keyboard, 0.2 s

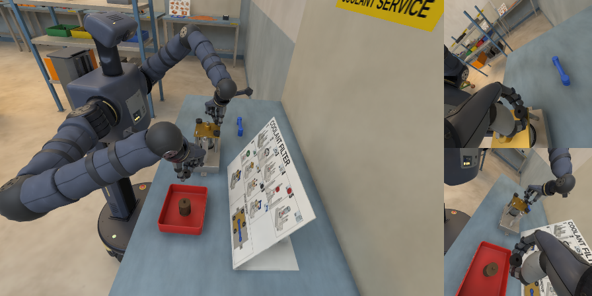R -79 455 448, 0 100 0, 32 0 95, 22, tips 14 27 124, 24 64 126, 6 64 125, -10 43 56, -22 42 51. L 13 498 819, 0 100 0, 35 0 -94, 26, tips 15 -25 124, 24 -67 125, 7 -66 126, -10 -40 66, -21 -39 59. Base. Camera 1497, 4 62 78, 100 -6 0

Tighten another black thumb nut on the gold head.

R> x15 L> e1 x4 thumb 0 -3 0 index 0 2 0 middle 0 -1 0
